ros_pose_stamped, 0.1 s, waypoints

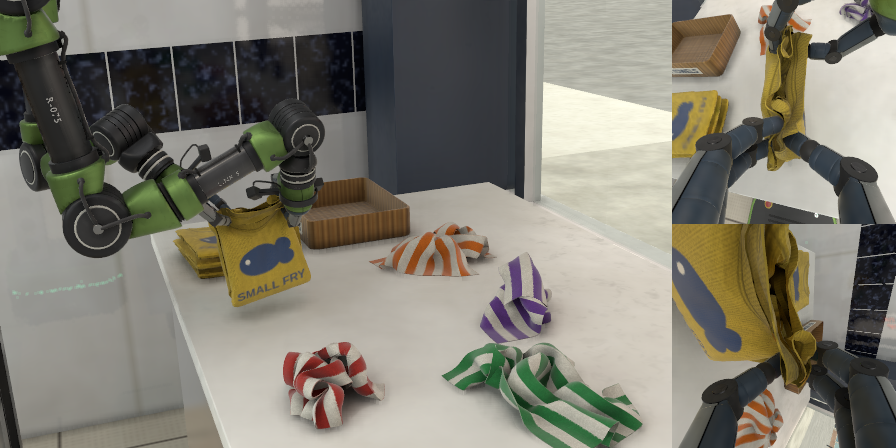R 478 -72 200, 2 85 -52, -5 52 85, 0, tips 0 -2 144, 12 18 145, -12 12 148. L 361 -82 200, 69 25 -68, 9 -96 -26, 1, tips 0 8 143, 12 -9 146, -12 -13 145. Base. Camera 135 -1542 644, 27 91 -30, 95 -30 -5
right_pose: {position: {x: 0.4785, y: -0.0724, z: 0.2003}, orientation: {x: -0.016, y: 0.872, z: 0.488, w: 0.021}}
right_gripper: {position: 0.0002}
right_thumb: {thumb_x: 0.0000, thumb_y: -0.0022, thumb_z: 0.1439}
right_index: {index_x: 0.0115, index_y: 0.0179, index_z: 0.1450}
right_middle: {middle_x: -0.0115, middle_y: 0.0122, middle_z: 0.1482}
left_pose: {position: {x: 0.3612, y: -0.0825, z: 0.2005}, orientation: {x: -0.917, y: 0.007, z: -0.372, w: 0.141}}
left_gripper: {position: 0.0014}
left_thumb: {thumb_x: 0.0000, thumb_y: 0.0079, thumb_z: 0.1425}
left_index: {index_x: 0.0115, index_y: -0.0087, index_z: 0.1457}
left_middle: {middle_x: -0.0115, middle_y: -0.0126, middle_z: 0.1450}
base: {forward: 0.0000, left: 0.0000, turn_left: 0.000}

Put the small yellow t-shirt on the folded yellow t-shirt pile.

right_pose: {position: {x: 0.4785, y: -0.0698, z: 0.2006}, orientation: {x: -0.015, y: 0.873, z: 0.487, w: 0.024}}
right_gripper: {position: 0.0000}
right_thumb: {thumb_x: 0.0000, thumb_y: 0.0186, thumb_z: 0.1311}
right_index: {index_x: 0.0115, index_y: 0.0040, index_z: 0.1397}
right_middle: {middle_x: -0.0115, middle_y: -0.0119, middle_z: 0.1369}
left_pose: {position: {x: 0.3612, y: -0.0796, z: 0.2008}, orientation: {x: -0.917, y: 0.010, z: -0.373, w: 0.140}}
left_gripper: {position: 0.0000}
left_thumb: {thumb_x: 0.0000, thumb_y: 0.0032, thumb_z: 0.1406}
left_index: {index_x: 0.0115, index_y: -0.0035, index_z: 0.1433}
left_middle: {middle_x: -0.0115, middle_y: -0.0083, middle_z: 0.1433}
base: {forward: 0.0000, left: 0.0250, turn_left: 0.000}
